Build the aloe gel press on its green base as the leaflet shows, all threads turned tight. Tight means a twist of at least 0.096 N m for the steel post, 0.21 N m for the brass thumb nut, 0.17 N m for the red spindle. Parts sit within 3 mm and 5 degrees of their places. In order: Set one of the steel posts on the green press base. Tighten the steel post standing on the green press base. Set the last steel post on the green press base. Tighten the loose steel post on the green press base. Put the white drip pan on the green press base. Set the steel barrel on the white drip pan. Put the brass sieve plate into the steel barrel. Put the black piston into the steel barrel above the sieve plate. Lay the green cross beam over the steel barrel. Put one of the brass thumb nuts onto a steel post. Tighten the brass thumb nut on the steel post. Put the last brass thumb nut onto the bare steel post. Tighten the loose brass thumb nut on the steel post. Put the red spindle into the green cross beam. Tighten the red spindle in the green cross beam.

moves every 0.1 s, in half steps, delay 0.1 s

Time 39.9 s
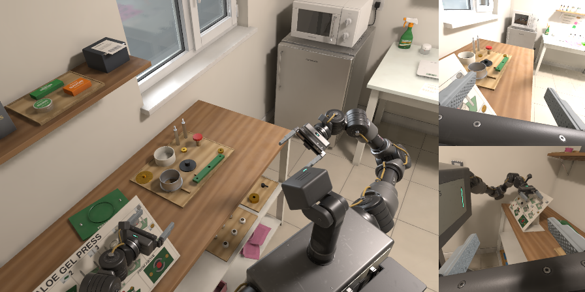C542 R549707462423515438438462569110e651739485 L433727418538522590591508459110e410755312

hold
R500496500 L500498500
R500490500e500490500 L500490500e500490500
R500480500e501478498 L500478500e500478500
R500470500e501468498 L500468500e501468498
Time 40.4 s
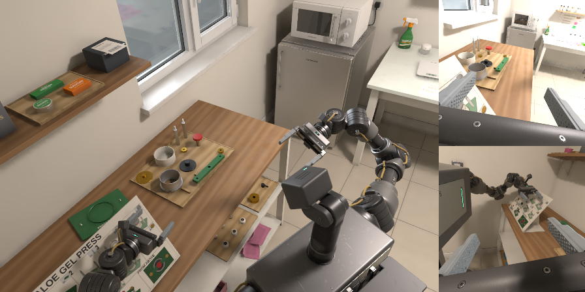C542 R549704463423515438438462569110e651737485 L433725418538522590591508459110e410752312

R501460498e500460500 L501460498e500460500
R501452498e499456502 L500452500e499454502
R500444500e496452505 L500446500e496450505
R500450500e496456505 L500452500e497454503
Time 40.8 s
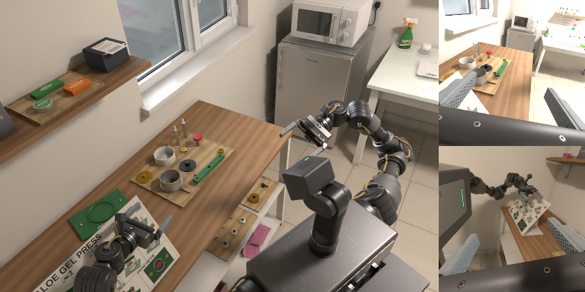C542 R549694462423515438438462569110e651727486 L433715418538522590591508459110e410743312

R500462500e500462500 L500460500e500460500
R500462500e501462498 L500462500e501462498
R500458500e500458500 L500458500e501460498
R500456500e500456500 L500458500e500458500
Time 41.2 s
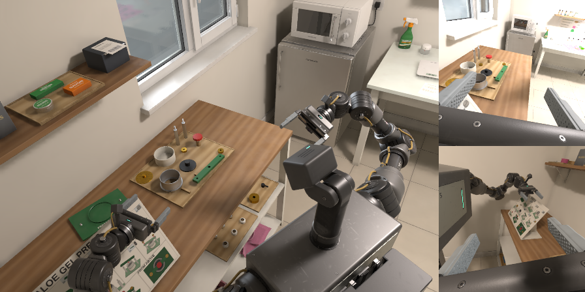C542 R549686463423515438438462569110e650721486 L433707418538522590591508459110e410736312

R500456500e500456500 L500456500e500456500
R500456500e500456500 L500456500e500456500
R500460500e501458498 L501458498e501458498
R500454500e500456500 L501454498e500456500
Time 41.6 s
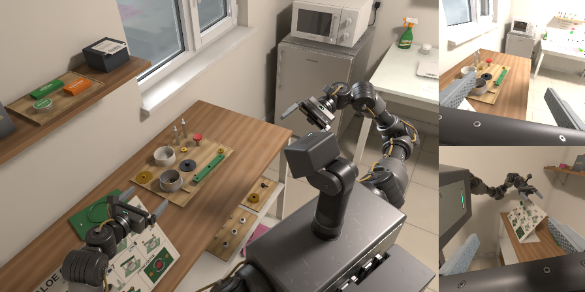C542 R549677463423515438438462569110e650712486 L433698418538522590591508459110e410727312

R500456500e500456500 L500458500e500458500
R500458500e500458500 L500460500e500458500
R500460500e500460500 L500460500e500460500
R500460500e500460500 L500458500e500460500
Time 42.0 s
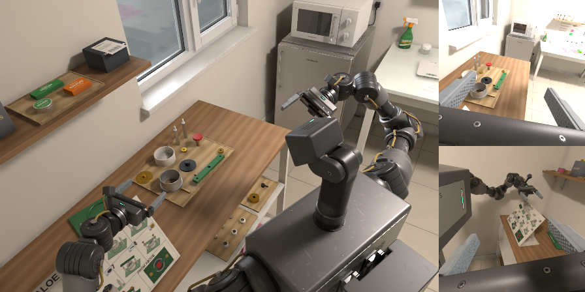C542 R549668463423515438438462569110e650702486 L434689418538522590591508459110e410718312

R501460498e500460500 L500458500e500458500
R501458498e501458498 L500458500e500458500
R500460500e500458500 L500460500e501460498
R500458500e500458500 L500458500e501458498
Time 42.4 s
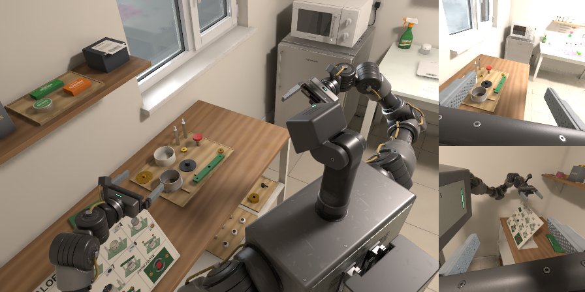C542 R549659462423515438438462569110e650694486 L433680418538522590591508459110e410709312

R500460500e501458498 L500462500e501460498
R500468500e505460497 L500468500e504466495
R500480500e505472497 L500478500e503476497
R500490500
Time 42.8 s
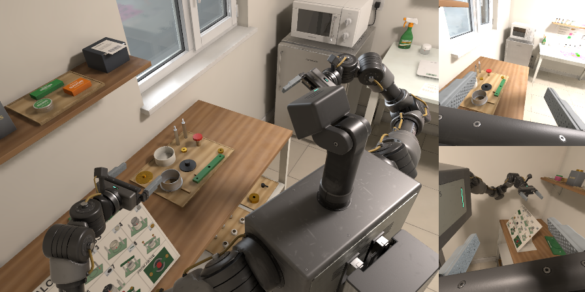C542 R549651463423515438438462569110e651683485 L433672418538522590591508459110e410699312

L500498500
hold
hold
hold
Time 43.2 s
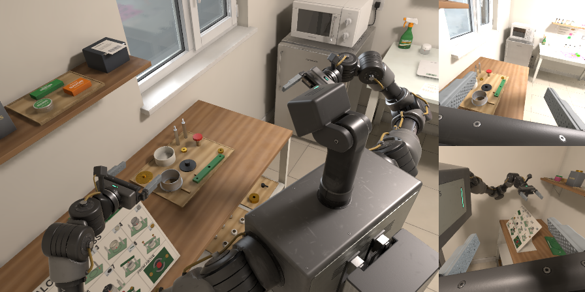C542 R549651463423515438438462569110e651683485 L433672418538522590591508459110e410699312

hold
B500500496
B500500485
B500500471
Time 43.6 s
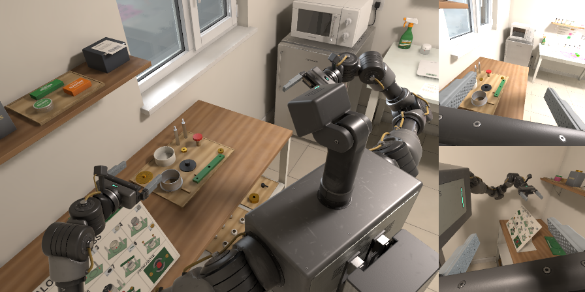C542 R550651463422515439438462569110e651683485 L434672419539522589591508459110e410699312

R504500501 L503498503 B500500458
B500500447
L505498503 B500500439
B500500431
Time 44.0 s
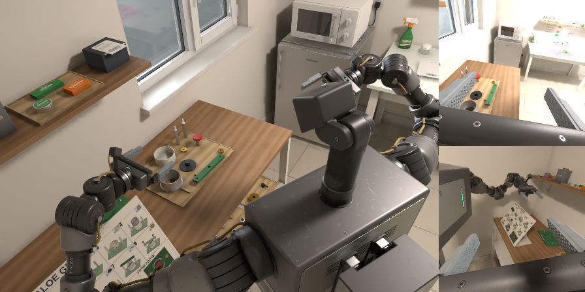C542 R565651463415515450448462577110e666683473 L444672436550522583584508447110e406699330

B500500428
R501498498 B500500425
B500500426
B500500430
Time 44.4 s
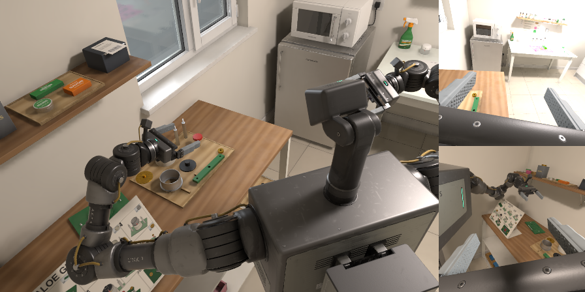C542 R589651459406515470467462586110e690683447 L465672459568522570570508429110e404699364

B500500434
R498500500 B500500442
B500500452
B500500464
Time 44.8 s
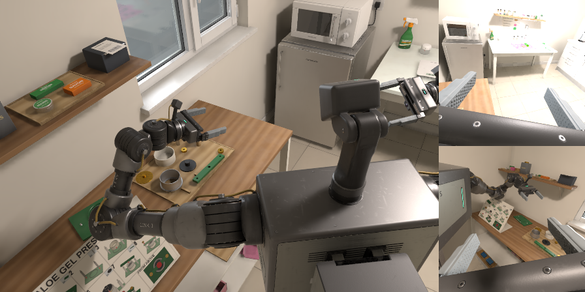C542 R608651451402515489484462591110e706683419 L487671475580523556556508417110e410699395

L496500498 B500500477
B500500491
R496498502 L494500497 B505500498
L496500500 B515500500
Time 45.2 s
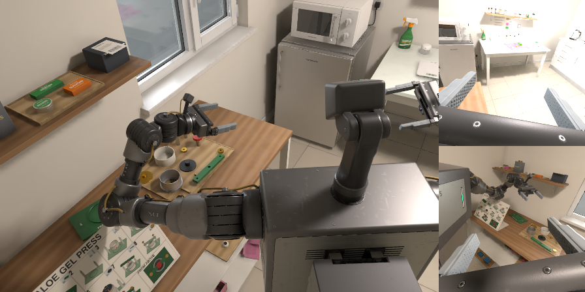C542 R614651448401515495489462592110e710683407 L494671479583522551551508414110e413699406

B528500499
B538500499
R501506514 B548500498
B555500497
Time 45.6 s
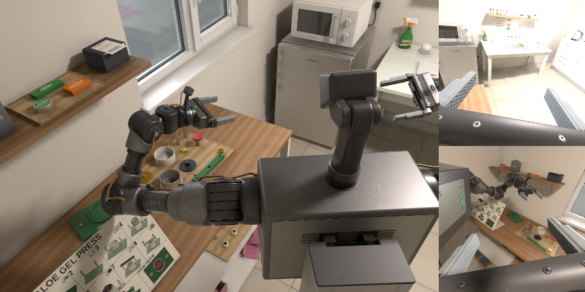C542 R614650461401515495489462592110e710683418 L494671492583522551551509414110e413699417

B561500497
B564500497
B564500497
L500500500 B564500496
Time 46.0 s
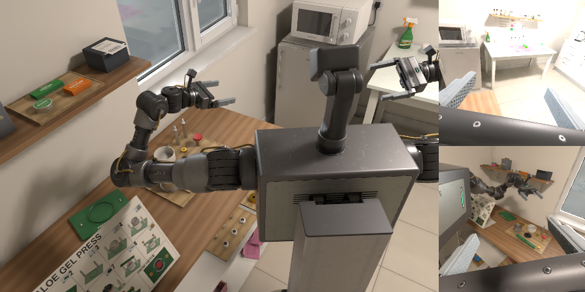C542 R614651491401515496490462592110e710683450 L495671524583522550550508414110e413699451

B561500497
B554500497
B546500497
B536500498
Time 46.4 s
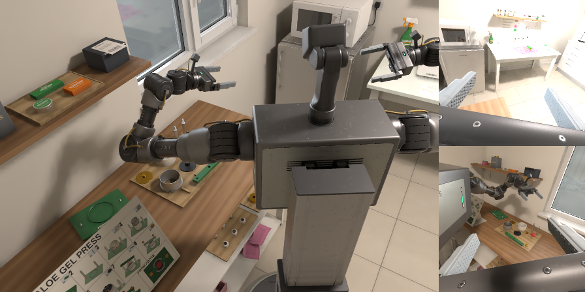C542 R615651514401515496491463592110e710683468 L496672547584523550549508413110e413699471

B526500499
B514500499
hold
hold
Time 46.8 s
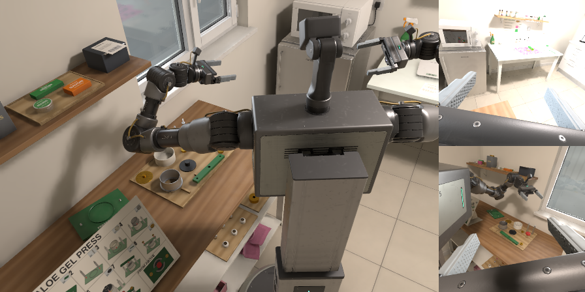C542 R615651523401515497491463592110e711683479 L496672557584523549549508413110e414699485

hold
hold
hold
hold
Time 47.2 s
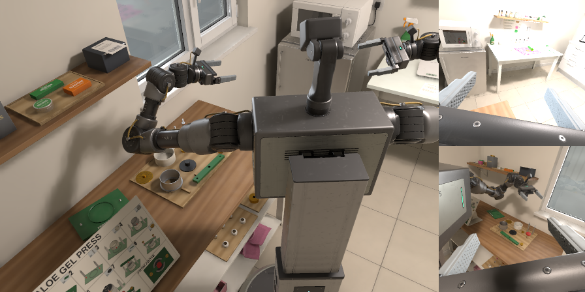C542 R615651522401515497491462592110e711683479 L496671555584522549549509413110e414699484

hold
hold
E501500
E514504
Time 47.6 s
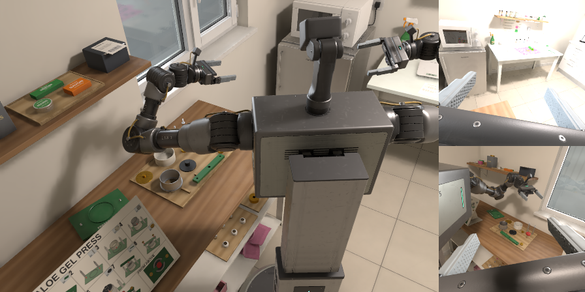C542 R615651522401515497491462592110e711683479 L496671555584522549549508413110e414699484

E539510
E571519
E603527
E628533
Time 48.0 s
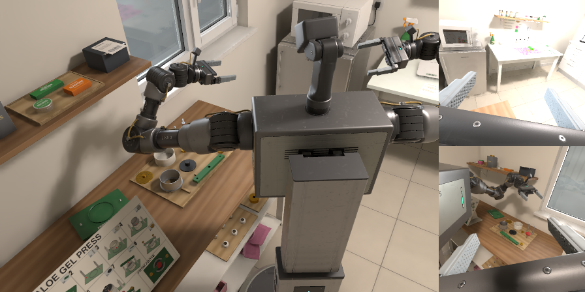C542 R615651522401515497491462592110e711683479 L496672556584522549549508413110e414699484

E643537
E647538
E638536
E618530
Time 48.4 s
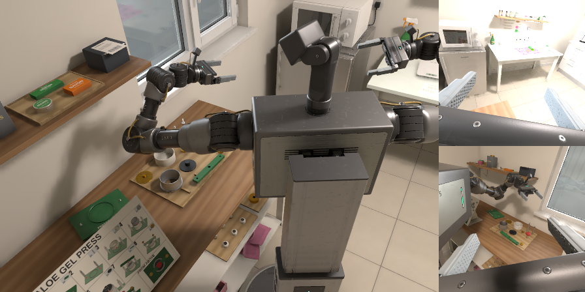C542 R615651522401515497491462592110e711683479 L496671556584522549549508413110e414699484

E588523
E553514
hold
hold
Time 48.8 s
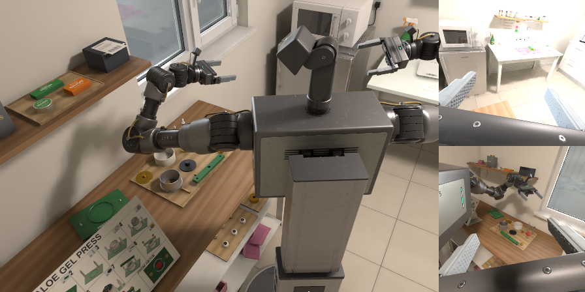C542 R615651522401515497491462592110e711683479 L496671556584522549549508413110e414699484

hold
hold
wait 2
L493514511487494500495
L483532525471486501482
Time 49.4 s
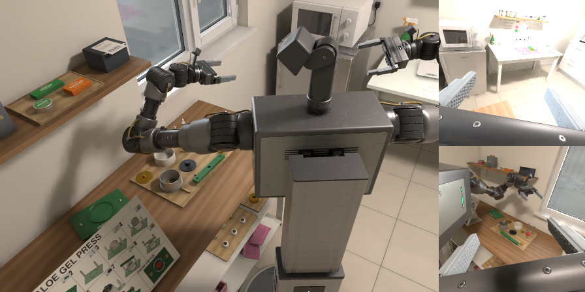C542 R615651522401515497491462592110e711683479 L496672556584523549549508413110e414698484

L472552543453476503500
L464570557441464505479e495450529
L457582567432450504500e495434534
L450590572429438503484e498424539
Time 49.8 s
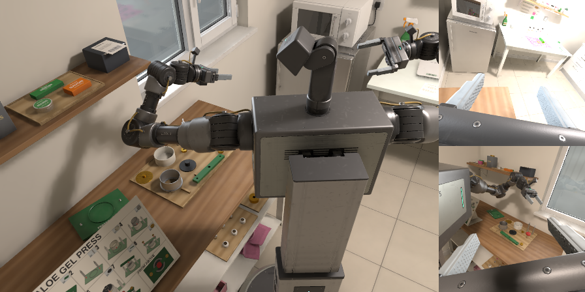C542 R615651522401515497491462592110e711683479 L491682564575541553563483424078e413692488

L445594574433428502500e503424541
L442594571439422502488e514434548
L436592560442416498500e522436552
L433590544446414495493e521442544
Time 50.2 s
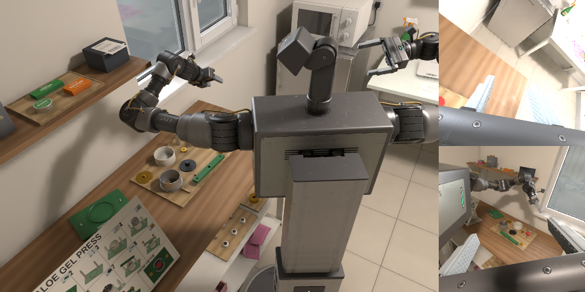C542 R615651522401515497491462592110e711683479 L478704581542572555590457488051e416674500

L428588524450412490500e521452537
L426586506451412487500e519456532
L420584487451412487500e517460526
Re500498500 L416582471451412487500e518464523
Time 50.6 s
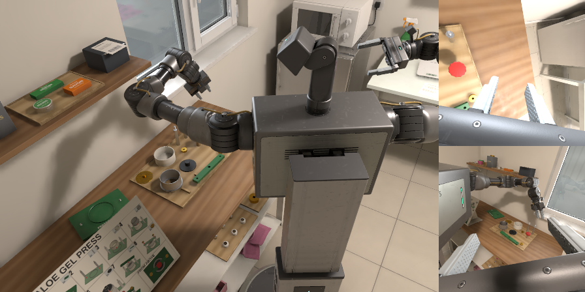C542 R615651522401515497491462592110e711684479 L465721586519587545575458551043e419667505

L417580461452410489500e518462521
Re500500500 L418576456454412490500e524468526
L417572461461420496500e527480529
L418568469466434501500e530498532
